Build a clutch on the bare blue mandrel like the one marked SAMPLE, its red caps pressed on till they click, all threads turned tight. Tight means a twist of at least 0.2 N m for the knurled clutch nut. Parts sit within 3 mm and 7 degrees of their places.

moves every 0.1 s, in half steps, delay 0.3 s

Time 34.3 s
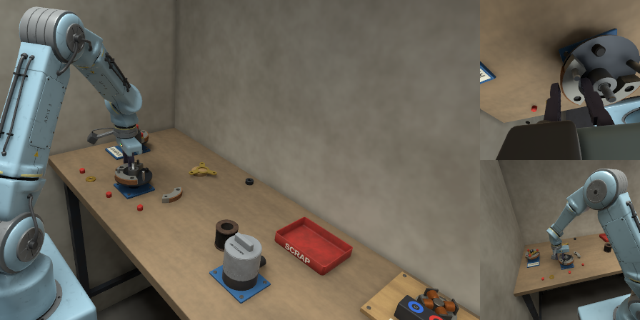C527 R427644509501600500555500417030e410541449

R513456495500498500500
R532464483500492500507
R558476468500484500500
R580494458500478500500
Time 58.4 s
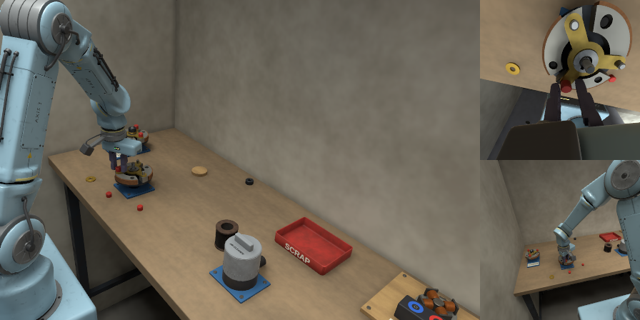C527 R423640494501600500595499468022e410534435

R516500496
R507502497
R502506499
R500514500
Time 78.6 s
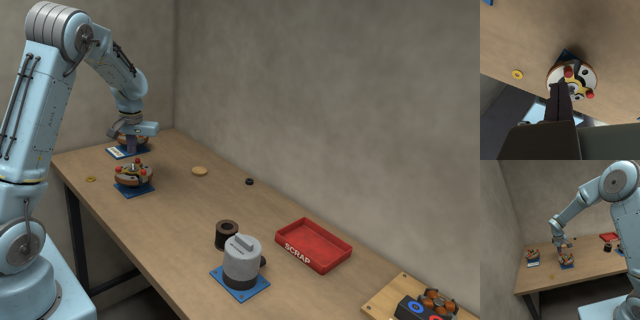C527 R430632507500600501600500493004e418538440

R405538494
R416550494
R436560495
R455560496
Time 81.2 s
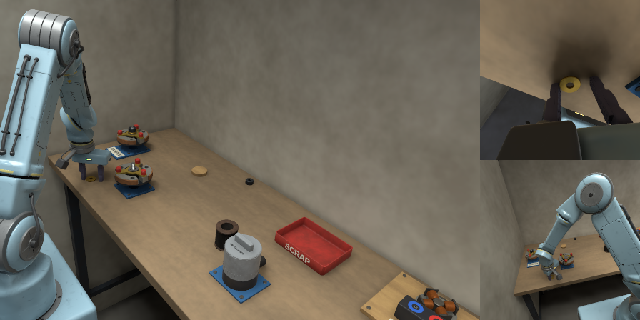C527 R396658505500600500600500493042e406544455

R500500500
hold
hold
hold
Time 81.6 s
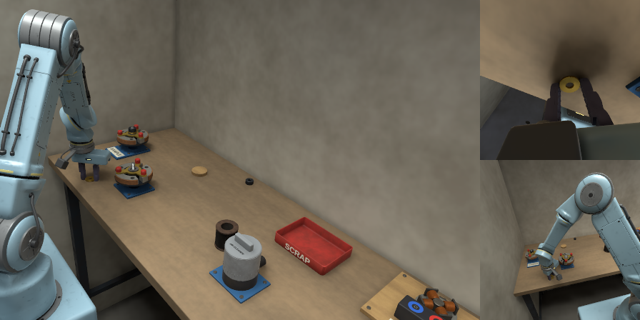C527 R396658506500600500600500493029e405544455

R500494500
R500486500
R502472499
R504458500
R512444497
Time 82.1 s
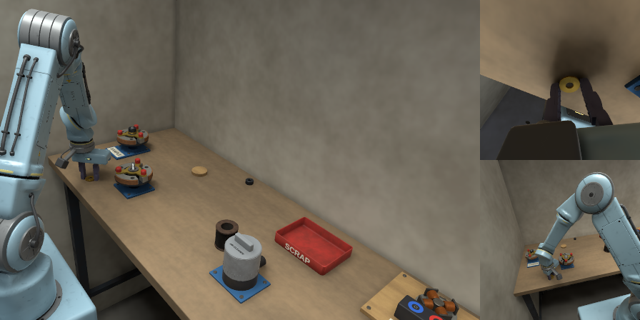C527 R396657505500600500600500493028e405544454

R526436494
R546430491
R564434488
R581446483
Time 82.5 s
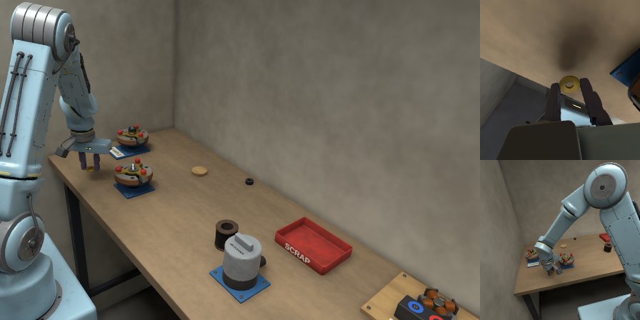C527 R398647505500600500600500493028e406540448

R590460482
R588478483
R575492483
R561502487
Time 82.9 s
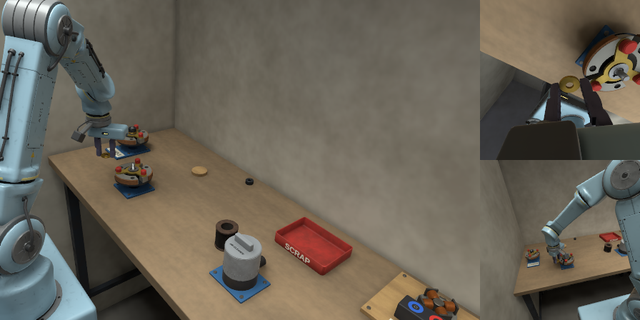C527 R414633501500600500600500493028e410535437

R546508491
R526512496
R512512497
R504510499
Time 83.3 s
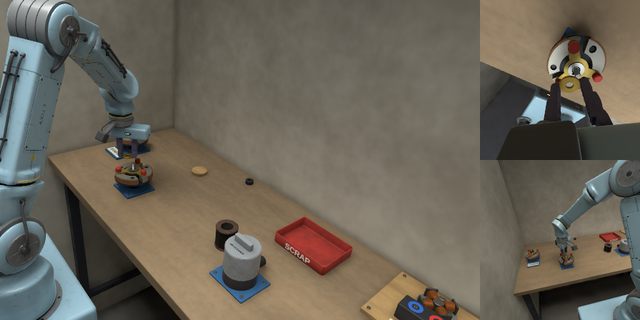C527 R429632498500600500600500493028e414534433

hold
hold
hold
R498504501
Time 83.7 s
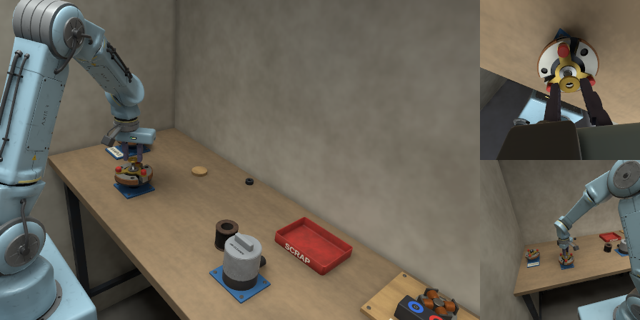C527 R432634497500600500600500493028e416534434

R498506501
R500510500
R500512500
R500516500
R500518500
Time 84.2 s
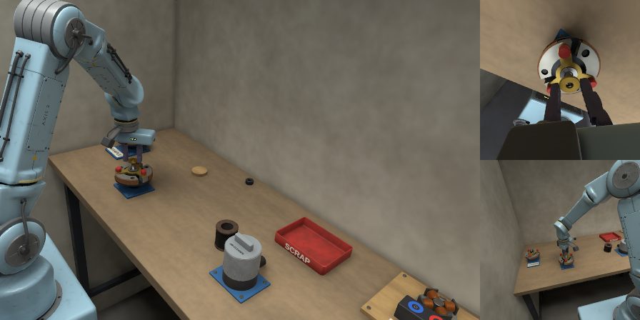C527 R431635498500600500600500493028e416535434

R500518500
R500518500
R500512500
hold
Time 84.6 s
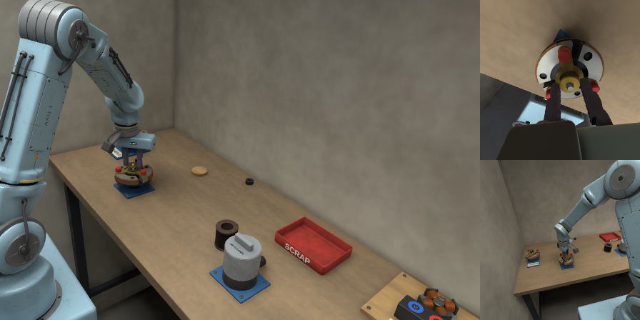C527 R431639497500600500600500493028e417536436

R500502500
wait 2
R500502500500498500510
R500502500500498500507
hold
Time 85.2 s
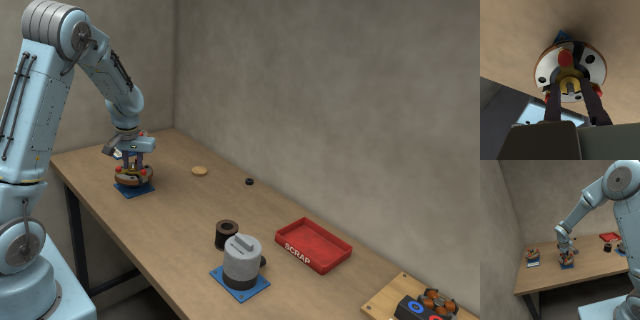C527 R431641497500600500600500493028e418536438

hold
R500498500
R497494499
R497490499
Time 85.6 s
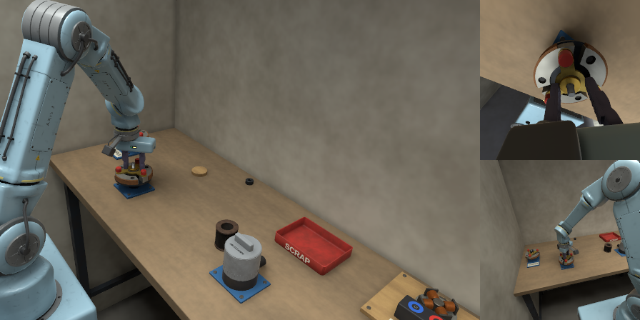C527 R431641497500600500600500494035e418536438

R498486501
R501478502
R500464500
R517462504500502500503
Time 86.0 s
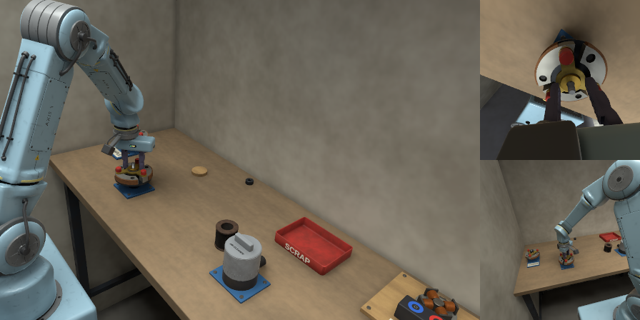C527 R431640497500600500600500494035e417536437

R545474510502504499500
R574488518504506500500
R591494522506508500500
R602498524507508497500
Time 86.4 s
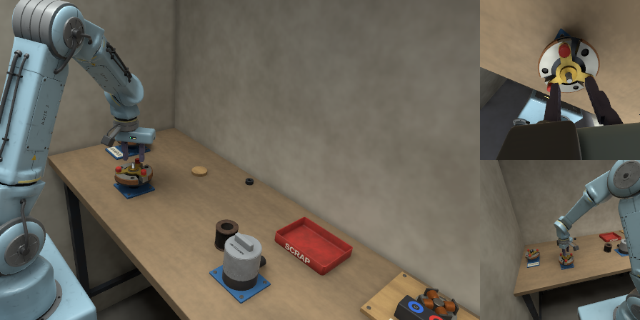C527 R432633498501600500600499493036e416534434

R604502524507508497500
R606504525508508499500
R609508526508510499500
R609510526507510497500
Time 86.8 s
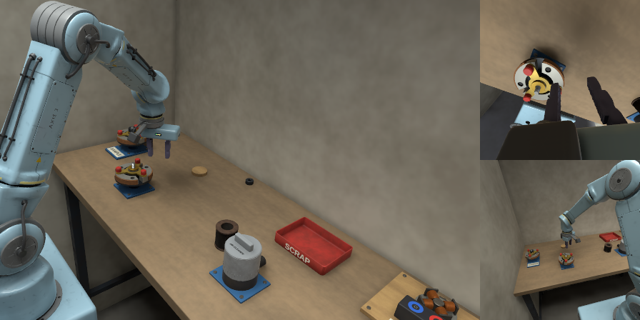C527 R451631502502600504599499488038e424537436

R605512525507508497500
R607516526508508499500
R605518525508510499500
R604524524507510497500
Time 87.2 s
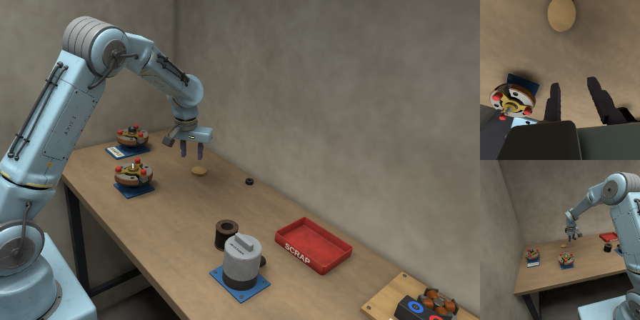C527 R475632507503600509598499481038e436544441

R604530524509510496500
R593538523508508499500
R581544520508508499500
R560548515506506500500
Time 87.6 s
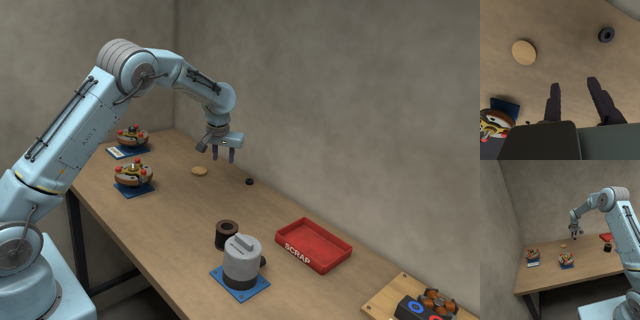C527 R499636512505599514597498475038e449555446

R534544510504504500500
R516536507504502499500
R505526502
R501516502
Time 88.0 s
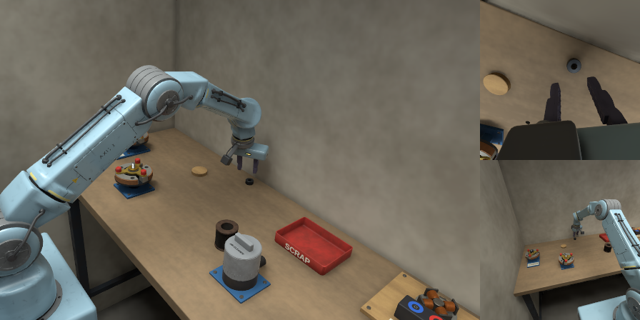C527 R516646516507598519595499469038e461568450

hold
R500502500
R500500500
hold
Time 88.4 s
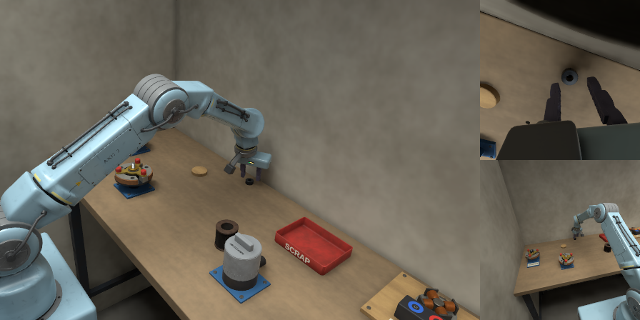C527 R518652517507598521595499469038e463572451

hold
hold
R501506502
R501514504
R503520503
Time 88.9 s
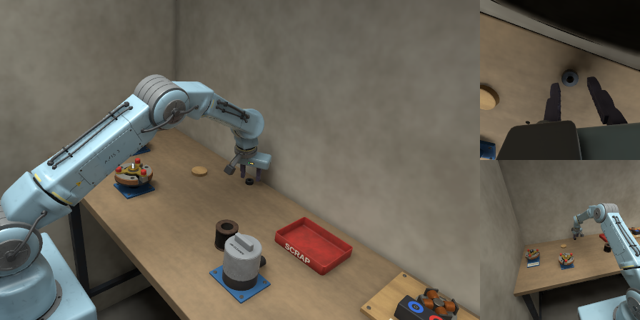C527 R518652517508598521595499469038e463572451

R505520502
R503516503
R501510502
R500502500
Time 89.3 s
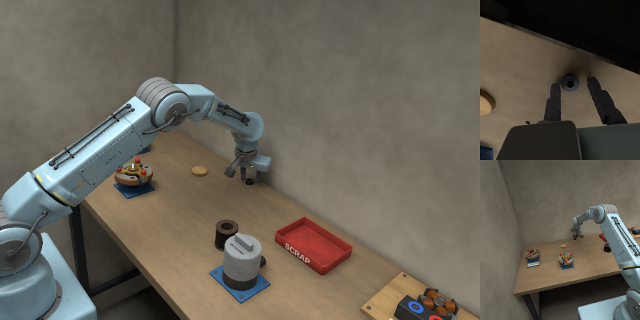C527 R519655518508598521595499469038e464574452

hold
R500500500500502500461
hold
R500500500500500500500
hold
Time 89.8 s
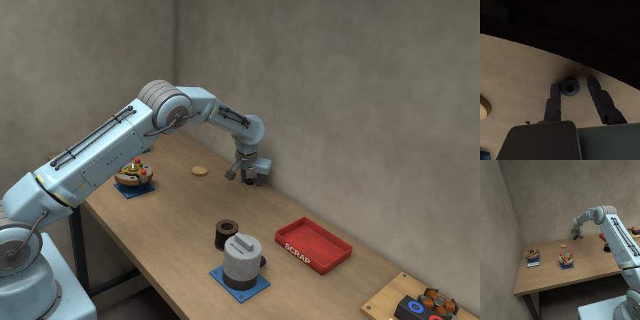C527 R519657518508598521595499469038e465575453

hold
hold
hold
hold
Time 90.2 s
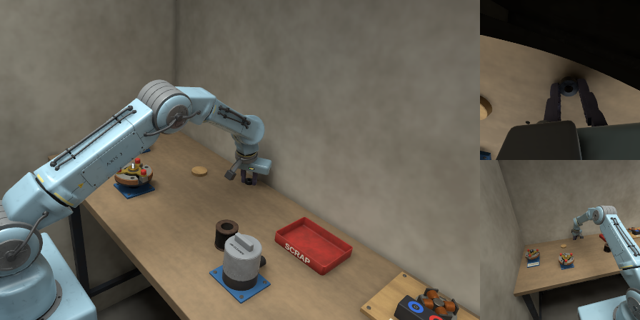C527 R519657518508598521595499468024e465575453

R500492500
R500482500
R500468500
R497458499498496501500
R488450496495478498500
R476448492491460495500
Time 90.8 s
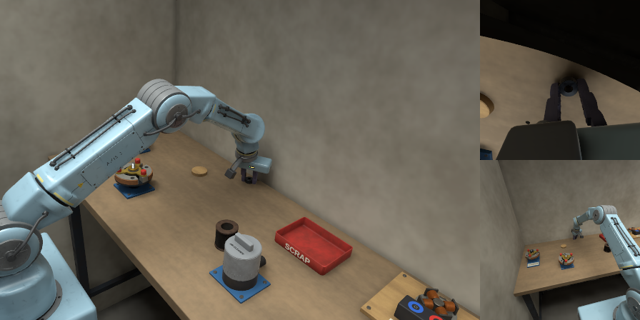C527 R519655518508598521595499468024e464574452

R458452486489444494500
R442458484489434494500
R432466481490430495500
R427472479488430498500
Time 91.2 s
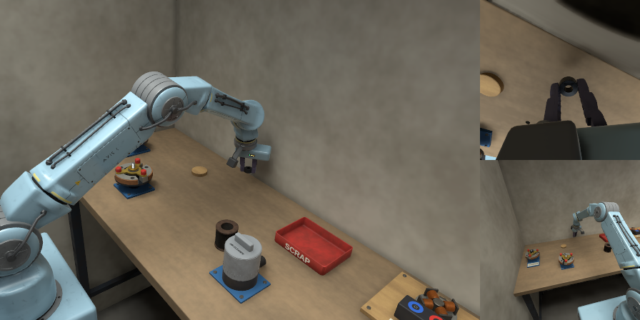C527 R517645517506598518599497483024e462569450

R425478478488428498500
R420480478488426498500
R422484477489426500500
R425488478493428503500
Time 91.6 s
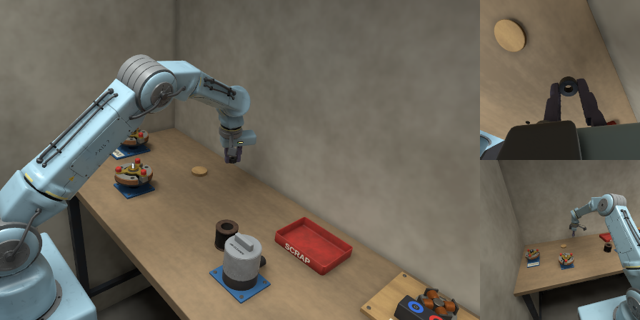C527 R503637513502599512593494535024e456560445

R422488477493428505500
R420488476493426505500
R422492477493428505500
R425494478494428507500
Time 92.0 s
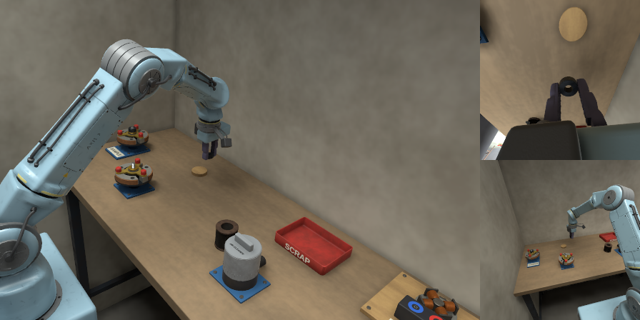C527 R485634509498600504560498580024e451552440

R423494479495428509500
R420496478495426510500
R420498478496428512500
R422500477497428514500
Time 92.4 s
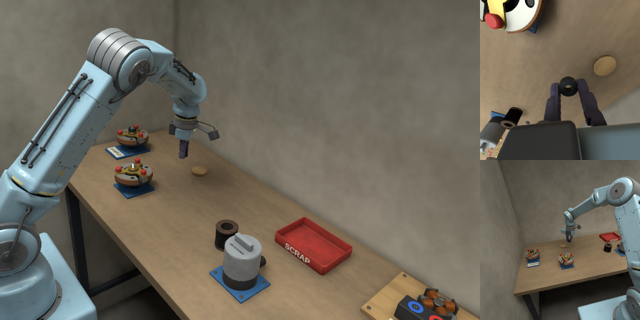C527 R468632504494600496508504600024e446547436

R432502480497436514500
R440502483499446513500
R452504487500458511500
R463504489498470507500
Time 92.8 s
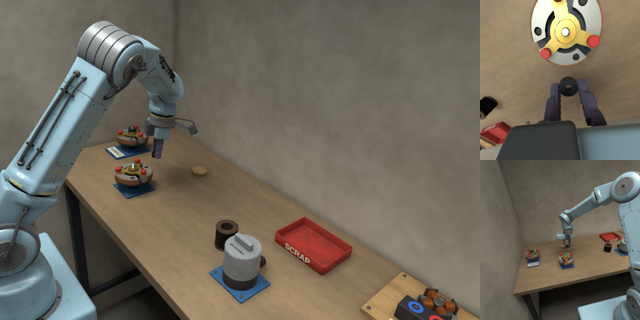C527 R450632499490599489453505588024e443544433

R476506494500482504500
R486508497
R495506498
R497504499
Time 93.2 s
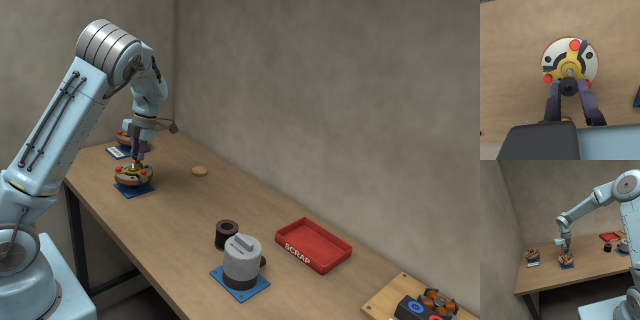C527 R439632496487598484426501568024e443544433

R500502500500500500500
hold
hold
hold
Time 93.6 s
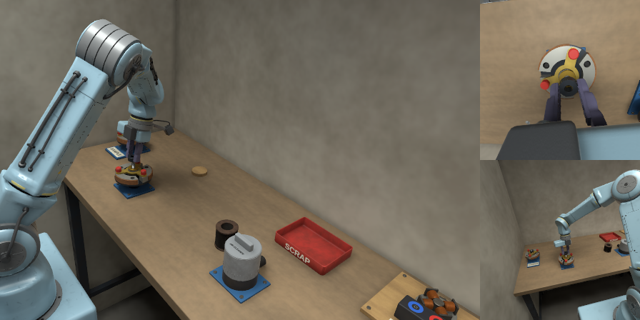C527 R437634495486598484424501565024e443544433

R502502499
R502506499
R502510499
R502512499
R500514500
R500514500
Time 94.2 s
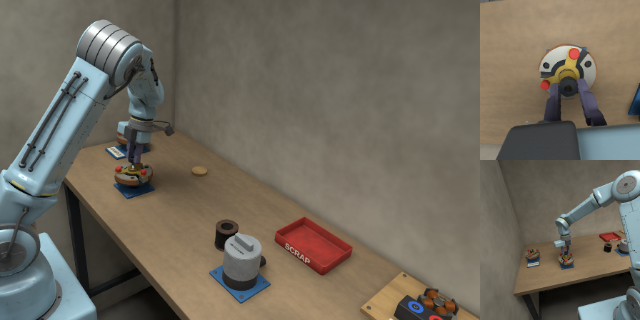C527 R437634495487598483424501565024e443544433

R500512500
R500506500
hold
hold
